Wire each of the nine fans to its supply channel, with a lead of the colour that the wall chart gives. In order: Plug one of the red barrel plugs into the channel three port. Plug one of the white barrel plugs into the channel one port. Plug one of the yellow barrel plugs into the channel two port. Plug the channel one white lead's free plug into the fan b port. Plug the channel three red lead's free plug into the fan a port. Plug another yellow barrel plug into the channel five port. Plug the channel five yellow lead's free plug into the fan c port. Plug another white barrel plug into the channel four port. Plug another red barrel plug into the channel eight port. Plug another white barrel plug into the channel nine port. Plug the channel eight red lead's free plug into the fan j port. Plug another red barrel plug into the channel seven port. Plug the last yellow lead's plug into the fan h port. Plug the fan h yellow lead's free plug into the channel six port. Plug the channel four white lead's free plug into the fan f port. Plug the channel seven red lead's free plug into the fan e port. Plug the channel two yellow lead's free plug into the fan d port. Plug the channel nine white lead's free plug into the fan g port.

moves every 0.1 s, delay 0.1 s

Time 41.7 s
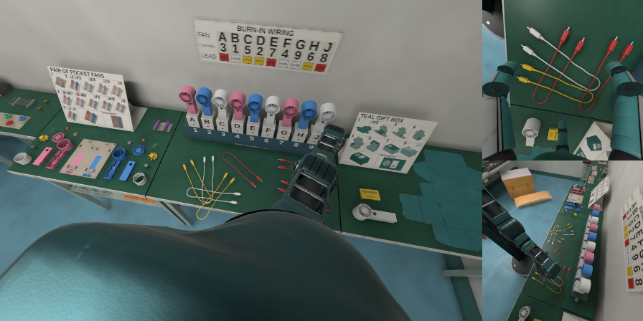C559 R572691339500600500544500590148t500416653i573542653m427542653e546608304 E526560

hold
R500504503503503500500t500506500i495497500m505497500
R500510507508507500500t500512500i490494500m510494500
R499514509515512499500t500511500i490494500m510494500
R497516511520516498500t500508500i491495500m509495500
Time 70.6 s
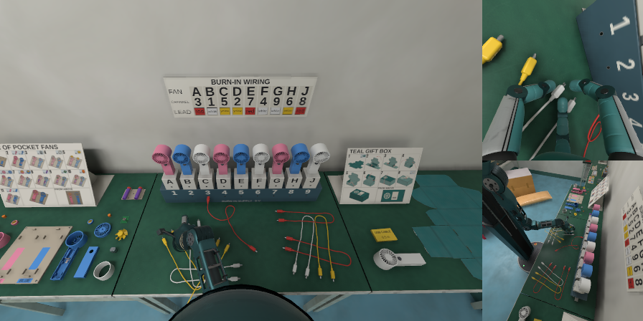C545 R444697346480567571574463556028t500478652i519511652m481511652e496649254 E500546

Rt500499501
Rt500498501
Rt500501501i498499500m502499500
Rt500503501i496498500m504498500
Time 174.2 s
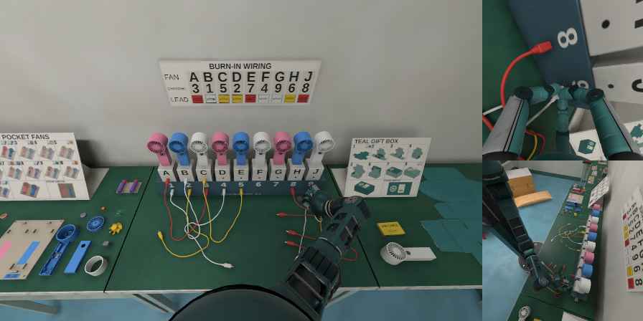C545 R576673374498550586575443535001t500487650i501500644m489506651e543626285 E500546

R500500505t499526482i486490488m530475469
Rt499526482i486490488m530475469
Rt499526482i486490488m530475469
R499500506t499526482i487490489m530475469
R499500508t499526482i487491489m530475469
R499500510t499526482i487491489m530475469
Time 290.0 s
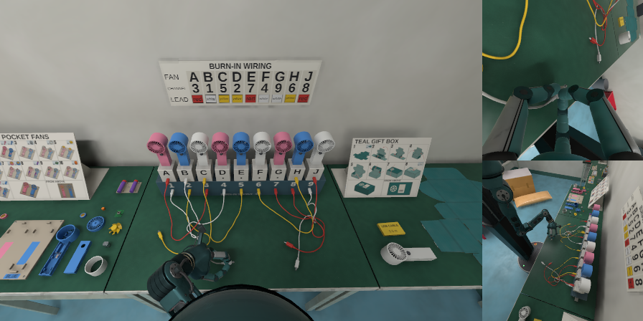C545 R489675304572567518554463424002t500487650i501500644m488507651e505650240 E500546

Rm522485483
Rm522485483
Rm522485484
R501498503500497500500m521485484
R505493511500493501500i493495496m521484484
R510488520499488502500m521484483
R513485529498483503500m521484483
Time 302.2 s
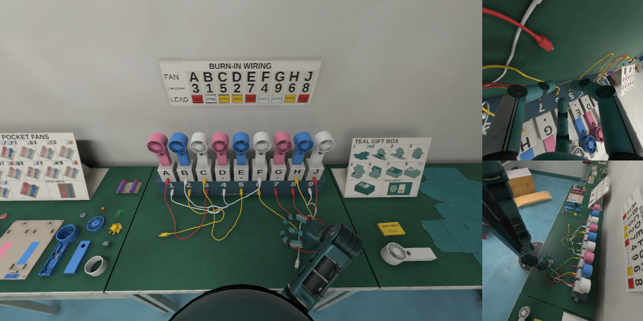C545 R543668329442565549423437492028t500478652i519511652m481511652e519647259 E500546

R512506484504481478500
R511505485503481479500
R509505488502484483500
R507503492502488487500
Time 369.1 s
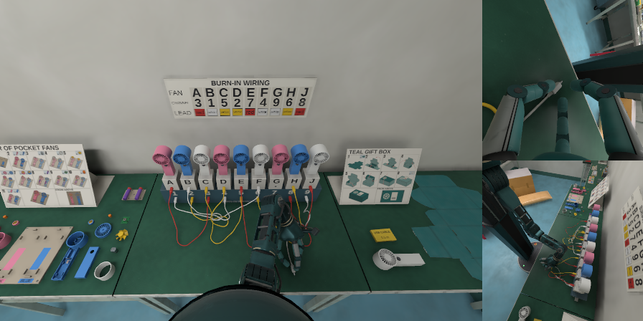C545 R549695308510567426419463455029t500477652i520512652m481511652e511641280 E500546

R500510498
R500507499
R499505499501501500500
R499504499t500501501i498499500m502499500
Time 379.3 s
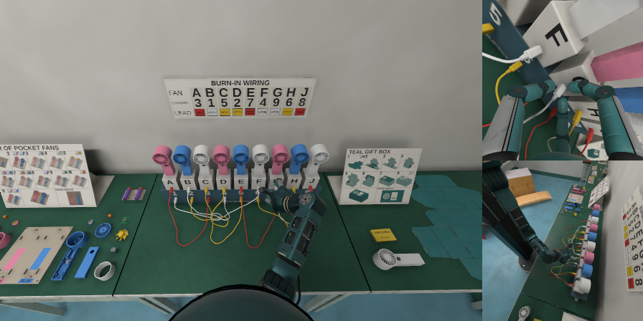C545 R538668374498554584586458530027t500477652i517510651m480511652e521641275 E500546

R500487486i508504503
R502485481498502504500t500494500i508505500m495503500
R505487477494506512500t500489500i506504498m490506500
R507488474491510519500t500484500i508505498m486508500
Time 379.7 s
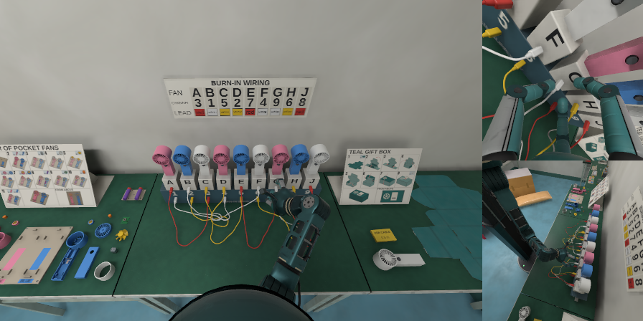C545 R539664368498555584587460529036t500476652i527515655m479512652e520643272 E500546

R508488473490512523500t500486500i508505499m487507500
R509488475489513524500
R509487479489512524500
R509486481489512524500
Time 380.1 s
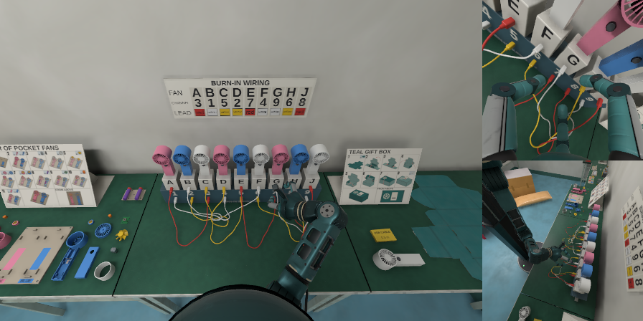C545 R542659357492565576598492516066t500458652i536521653m465520652e523643269 E500546

R509486482488512524500
R509486482488512524500
R509485481487511524500
R510485480487510524500
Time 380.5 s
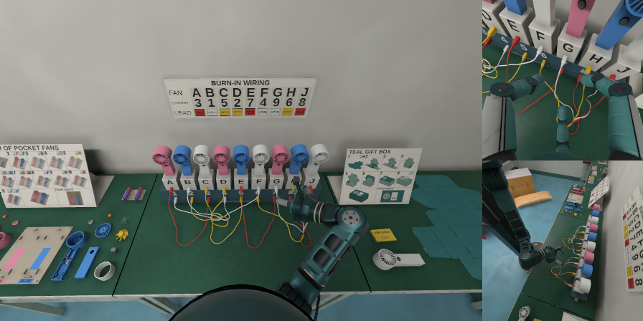C545 R546653348481572566596528497068t500457652i537521653m463521652e529641268 E500546

R511484479487509524500
R510486480488508521500
R508489483490506516500
R505493489493503510500
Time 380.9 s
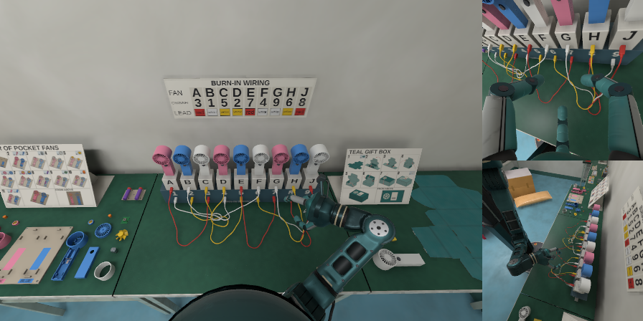C545 R549646339464574556579556476069t500457652i537521653m463521652e535639267 E500546

R502497495497501505500
R500499500
hold
hold
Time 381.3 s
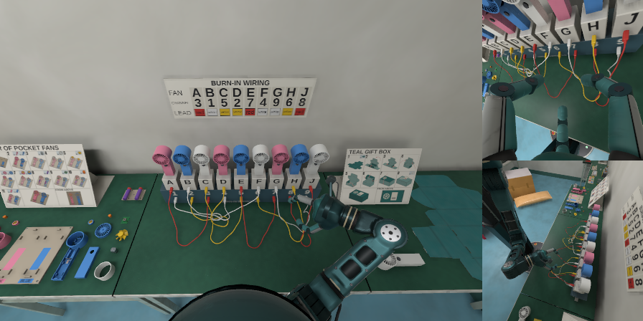C545 R551644336458574553573562471069t500457652i537521653m463521652e537638267 E500546

hold
hold
hold
hold
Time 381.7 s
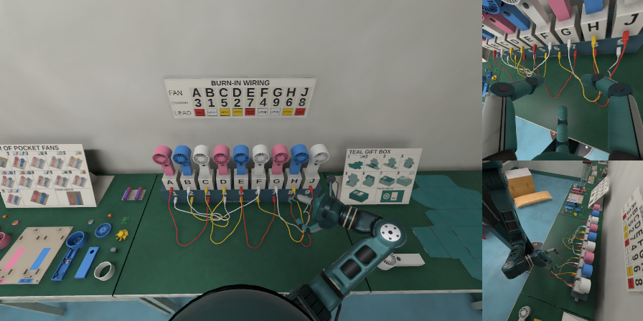C545 R551644337458574553573562471069t500457652i537521653m463521652e537638267 E500546

hold
hold
hold
hold
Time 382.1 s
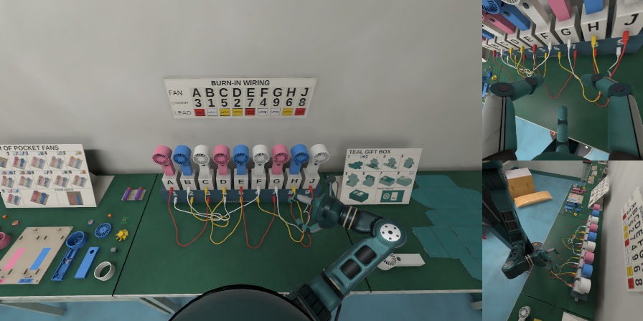C545 R551644337458574553573562471069t500457652i537521653m463521652e537638267 E500546

done
